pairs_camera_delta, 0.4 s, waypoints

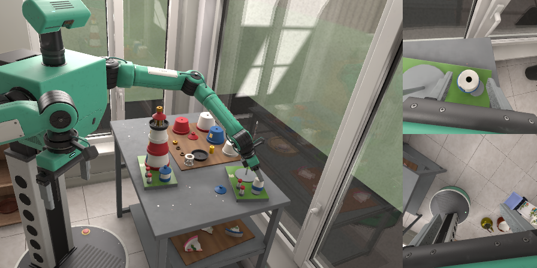R -321 131 748, -11 86 50, -36 43 -83, 110. L 267 190 1438, 44 79 42, 12 41 -90, 64. Base. Camera 945, 11 -86 -50

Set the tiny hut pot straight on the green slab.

R: position x=+0 y=+0 z=+0 rotation rx=-0.1 ry=+0.0 rz=+0.0 | L: position x=+6 y=+29 z=+15 rotation rx=-3.4 ry=-1.0 rz=+1.0 | base forward=+0 left=+0 turn_left=+0.0
